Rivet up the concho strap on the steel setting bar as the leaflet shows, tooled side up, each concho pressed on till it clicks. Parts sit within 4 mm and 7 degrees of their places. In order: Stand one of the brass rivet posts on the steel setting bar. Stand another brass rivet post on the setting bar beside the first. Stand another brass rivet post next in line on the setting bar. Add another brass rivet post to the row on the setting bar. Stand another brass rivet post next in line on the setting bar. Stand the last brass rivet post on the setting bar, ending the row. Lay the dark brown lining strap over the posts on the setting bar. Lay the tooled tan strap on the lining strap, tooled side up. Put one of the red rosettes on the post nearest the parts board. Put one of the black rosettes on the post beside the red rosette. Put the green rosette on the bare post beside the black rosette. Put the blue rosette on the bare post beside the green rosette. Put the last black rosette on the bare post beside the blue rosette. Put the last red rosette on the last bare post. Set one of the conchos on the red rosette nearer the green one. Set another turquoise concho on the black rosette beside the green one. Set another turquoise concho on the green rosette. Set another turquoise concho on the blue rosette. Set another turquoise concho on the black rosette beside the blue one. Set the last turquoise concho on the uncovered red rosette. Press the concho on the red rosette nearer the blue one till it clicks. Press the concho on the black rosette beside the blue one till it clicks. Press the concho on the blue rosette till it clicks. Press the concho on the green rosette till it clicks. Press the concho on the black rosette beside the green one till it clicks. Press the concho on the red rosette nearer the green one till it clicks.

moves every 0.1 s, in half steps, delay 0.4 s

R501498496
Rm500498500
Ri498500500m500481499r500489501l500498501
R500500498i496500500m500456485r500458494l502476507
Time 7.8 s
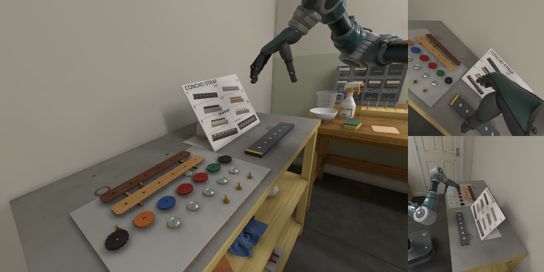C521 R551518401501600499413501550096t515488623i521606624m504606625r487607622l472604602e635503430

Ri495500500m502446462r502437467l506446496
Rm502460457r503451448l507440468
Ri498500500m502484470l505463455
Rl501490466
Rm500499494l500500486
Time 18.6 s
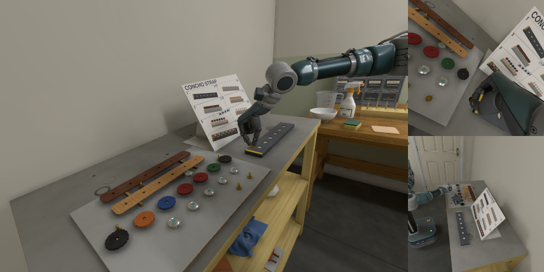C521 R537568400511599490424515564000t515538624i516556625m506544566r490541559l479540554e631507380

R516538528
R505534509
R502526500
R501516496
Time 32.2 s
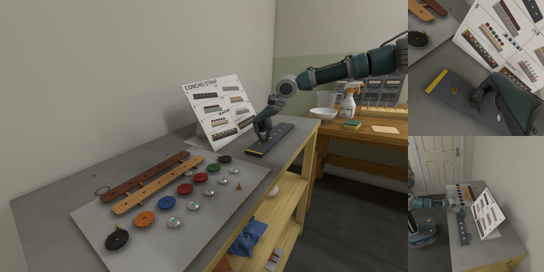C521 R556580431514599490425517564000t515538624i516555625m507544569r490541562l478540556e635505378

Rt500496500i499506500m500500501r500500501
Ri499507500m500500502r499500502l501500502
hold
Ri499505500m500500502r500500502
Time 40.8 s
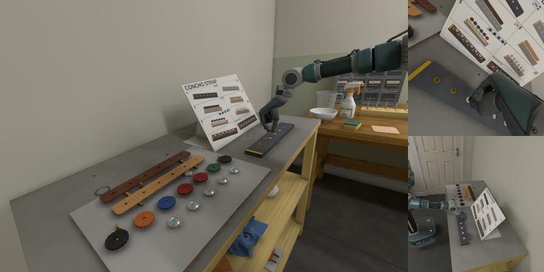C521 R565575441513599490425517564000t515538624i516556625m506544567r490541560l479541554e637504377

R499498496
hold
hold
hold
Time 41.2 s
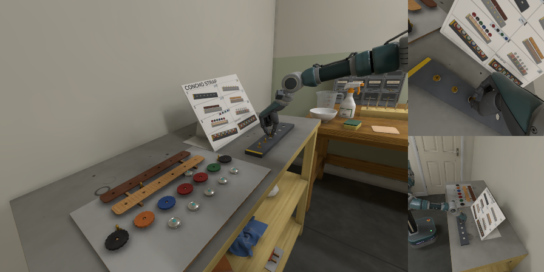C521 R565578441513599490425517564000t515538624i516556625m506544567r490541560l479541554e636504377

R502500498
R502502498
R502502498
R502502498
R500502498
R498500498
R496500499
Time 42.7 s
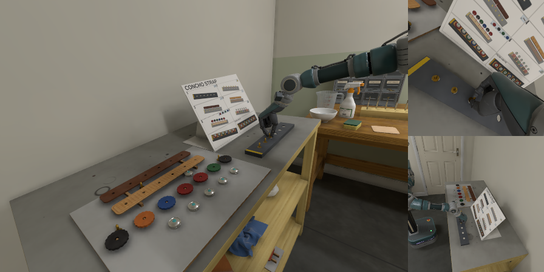C521 R565580441513599490425517564000t515538624i516556625m506544567r490541560l479541554e636505378

Rt500498500i500502500
Rt500498500i499503500
Rt500497500i499504500
Rt500497500m500500502r500500502l500500502
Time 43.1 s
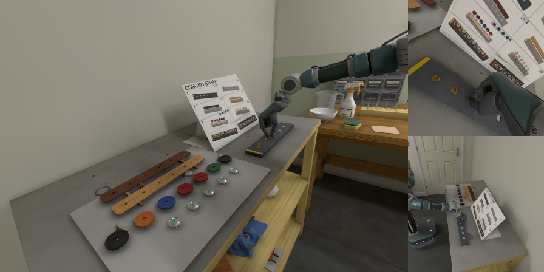C521 R565580441513599490425517564000t515537624i516556625m506544566r490541560l479541554e636505378

Rt500497500i499504500m500501504r500499503
Rr500498503
Rm500501503r500499503l500500502
R501494496t500499500m500500502
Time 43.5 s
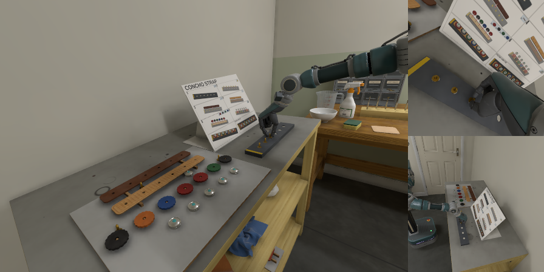C521 R565580441513599490425517564001t515535624i516558625m506544566r490541560l479541554e636505378

R505488493m500500502
R505476493r500501501l500499501
R503464496m500500502r500501501
R490458489500494500500r500500501
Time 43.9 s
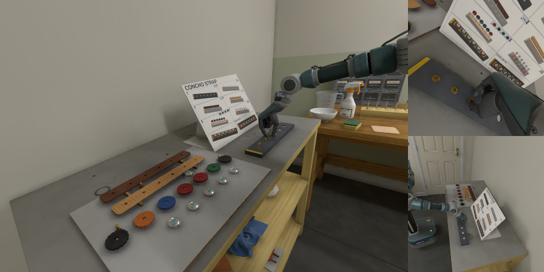C521 R565580441513599490425517564006t515532624i515562625m506545570r490539563l478541556e636505378

R471456476498484500500m500499501l500500501
R457462467498472502500m500499501
R458476469501466504500l501500501
R462488471501462504500
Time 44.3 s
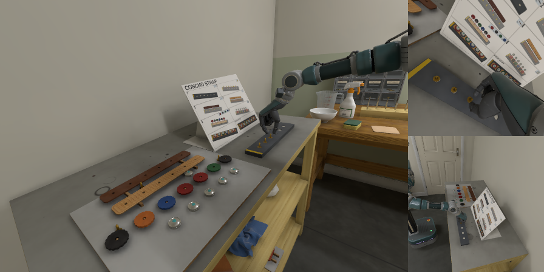C521 R565576441513599490425516564007t515531624i515562625m506545573r490540565l478540558e637504377

R462494471499460504500
R464496473499462504500
R464498473499462504500
R464498473499462506500
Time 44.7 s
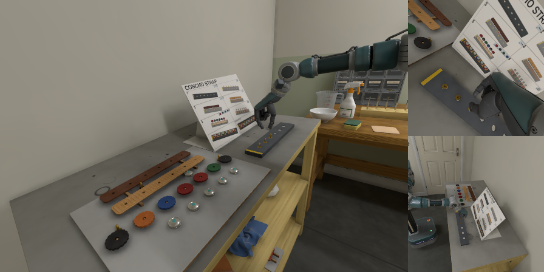C521 R558568436513599492415516550007t515531624i515562625m506544574r490540566l478540559e636504378

R464498473499460506500
R464496475501462504500
R464498473501462504500
R464498473499462504500
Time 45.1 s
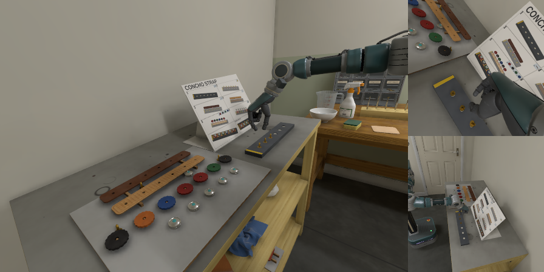C521 R550568431513599495404513524007t515531624i515562625m506544574r490540566l479540559e632507380

R466498472499460504500
R464498473501460504500
R464498473501462504500
R464496473499462504500e459512512
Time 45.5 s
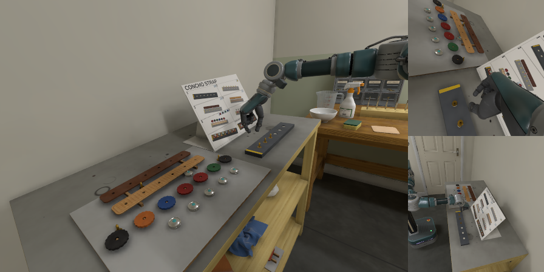C521 R542568426510599497401510495007t515531624i515562625m506544574r490540566l479540559e626510383

R464496473499462504500
R464496475501462504500
R466500472501462504500
R462498471499462504500
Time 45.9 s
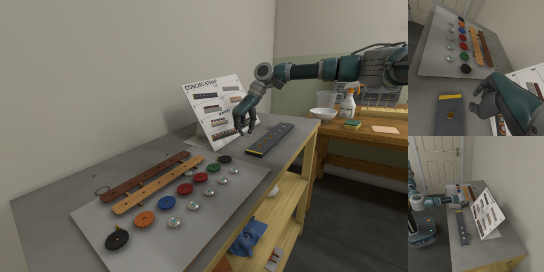C521 R534568421508600499406507467007t515531624i515562625m506544574r490540566l479540559e619514385

R457498467499462504500
R451498464501462504500
R446500461501462504500
R444504459500472502500
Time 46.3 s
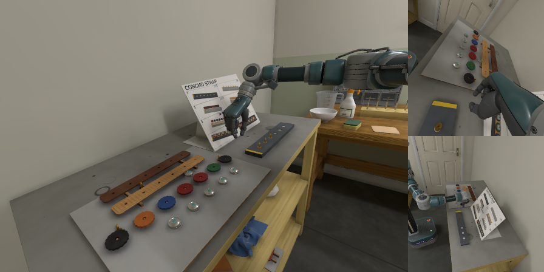C521 R526568416505600500418504442007t515531624i515562625m506544574r490540566l479540559e609516388

R446512461500486502500e448508501
R460516469
R475518479500500500500
R488518487
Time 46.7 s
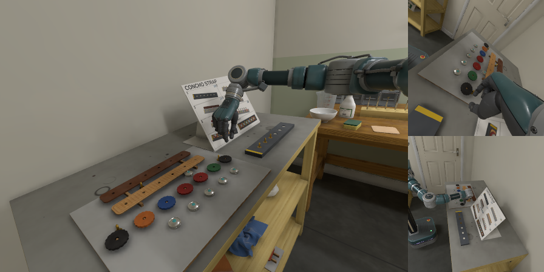C521 R516568409501600500437501422007t515531624i515562625m506544574r490540566l479540559e597519389

R495514495
R500508498
R502504498
hold
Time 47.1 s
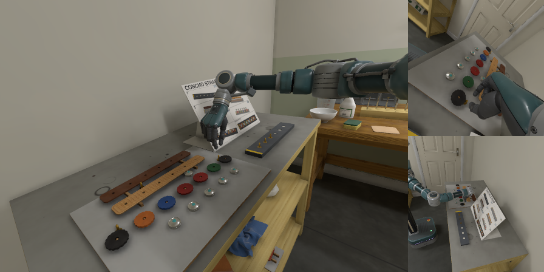C521 R507572403501600500442500418007t515531624i515562625m506544574r490540566l479540559e589521389

hold
hold
hold
R502512498
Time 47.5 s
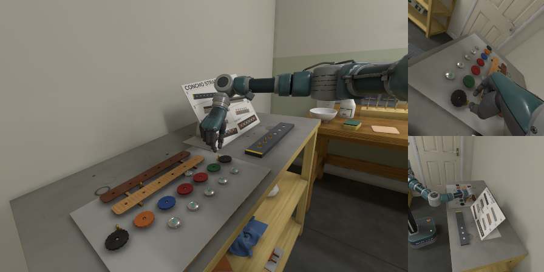C521 R506574403501600500442500418007t515531624i515562625m506544574r490540566l479540559e589522389

R502526500
R502530500
R500524498
R499518496
R501510496
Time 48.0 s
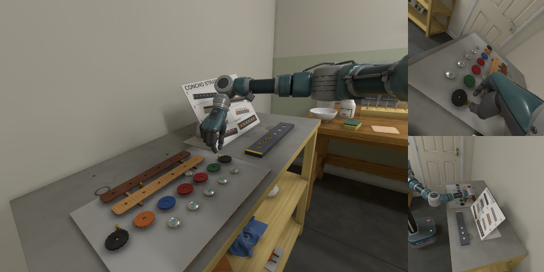C521 R506576403501600500442500418007t515531624i515562625m506544574r490540566l479540559e589522389

R502504498
hold
hold
hold
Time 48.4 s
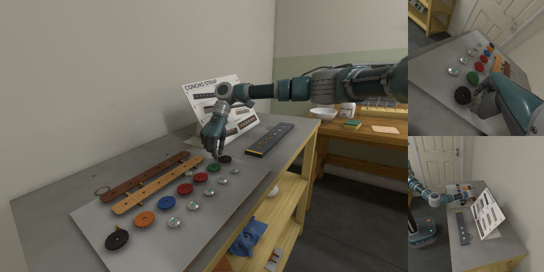C521 R506581403501600500442500418007t515531624i515562625m506544574r490540566l479540559e588524388

Rt500504500i500496500
hold
Rt500504500i500496500
Rt500503500i500496500
Rt501500500i500499500
Rt501505499i501495499m500500498r500501498l500500499
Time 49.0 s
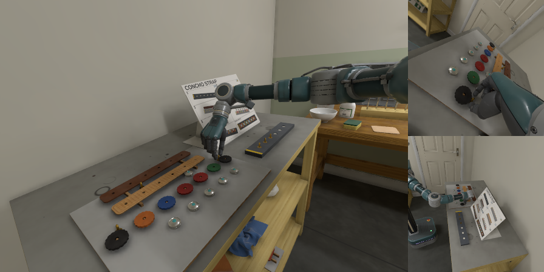C521 R506581403501600500442500418005t515532624i515562625m506544574r490540566l479540559e588525388

Rt500501500i500501500m500500501r499500500l500499500
Rt500503499i501497499m500500499
Rm500500498r500500498l500500498
Rm500500497
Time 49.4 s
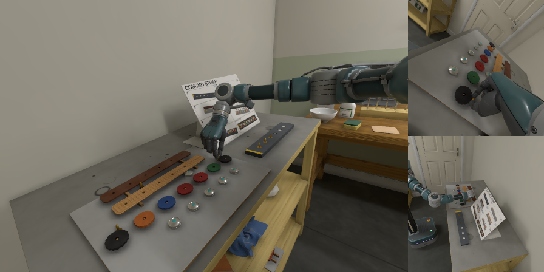C521 R506581403501600500442500418000t515536624i516557625m506544574r490540566l479540559e588525388

Rm500500497r500500497l501500497
Rm500500497r500501498l500501498
hold
Rr500501499
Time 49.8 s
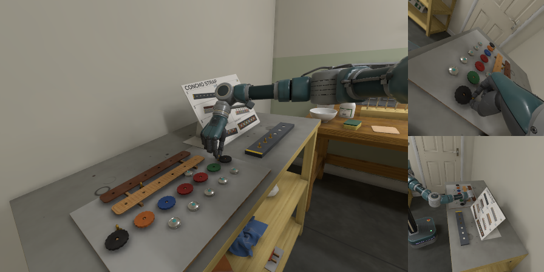C521 R506581403501600500442500418000t515538624i517556625m506544573r490540565l479539559e588525388

Rm500500499
R498498498
R494498501
R492496501
R492494503
R492490503
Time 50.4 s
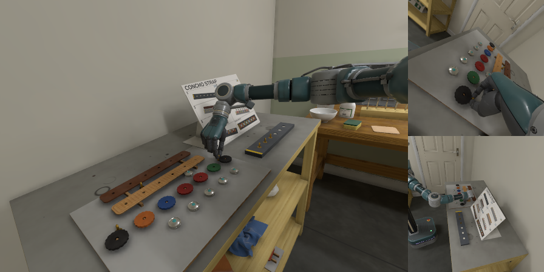C521 R506581403501600500442500418000t515538623i517555625m506544569r490541561l478540555e588525388

R494484501
R498478498
R501474496
R501478496
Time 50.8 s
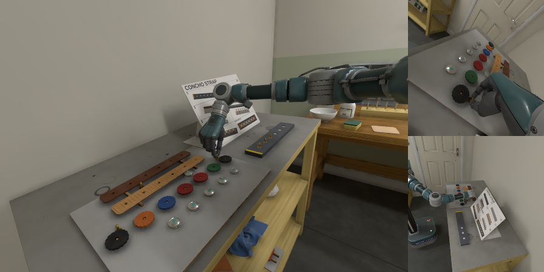C521 R505581404501600500442500418000t515538623i517555625m506544568r490541561l478540555e586525388

hold
Rt501502500
Rl501500499
Rr500500499
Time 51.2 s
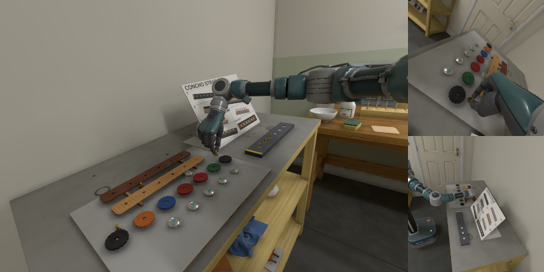C521 R504577405501600500442500418000t515538623i517555625m506544568r490541561l478540555e585524388

R502494498t500503499
R502488498i500497499m500500499
R502480498
R501472496
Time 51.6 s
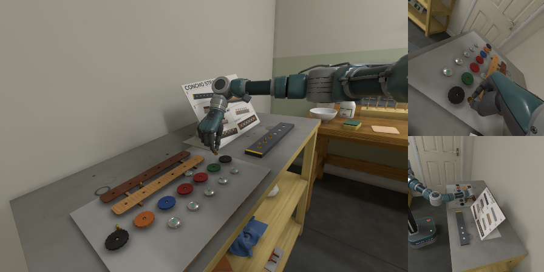C521 R504576405501600500442500418000t516537624i517555625m506544568r490541561l479540555e585523388

R511468492r500501499
R526468486500502500500e533482504
R539476491500510500500m500500499l500500499
R545488506500522498500i500496499
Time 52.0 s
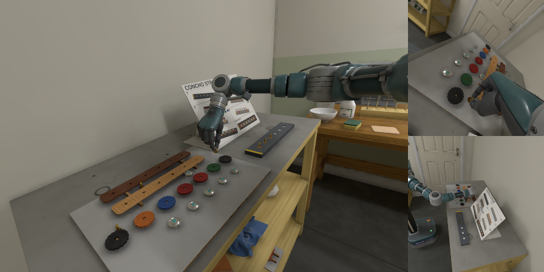C521 R504573405501600500442500418000t516538624i516555625m506544568r490541560l479540555e585523388

R549498520499530496500t500503499
R546500526499536496500
R544500528501538496500t501504499
R542500529501538496500
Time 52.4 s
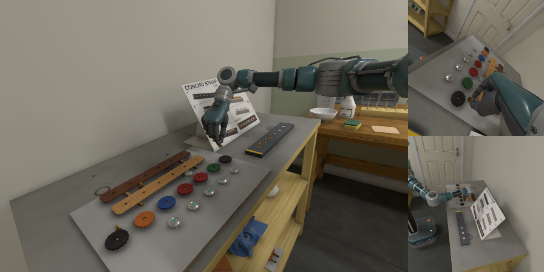C521 R510568404501600500438501421000t516538624i516555625m506544567r490542560l479540554e592519389

R542498529501536496500
R542498531499536496500
R542500531499538496500
R542500531502538498500
